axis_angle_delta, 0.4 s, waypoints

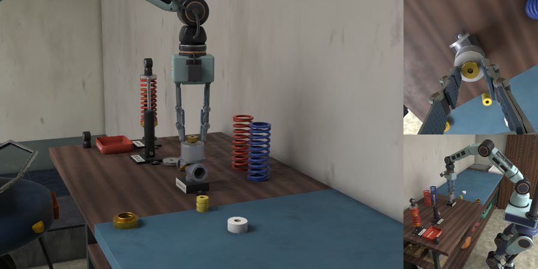R 626 -3 143, 1 0 -100, 96 -28 1, 37. Base. Camera 173 -1177 441, 37 90 -24, 93 -37 1

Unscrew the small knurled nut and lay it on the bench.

position: 0.0 0.0 0.0; rotation: 0.00 0.01 -1.00 51.5
base: 0.0 0.0 0.0
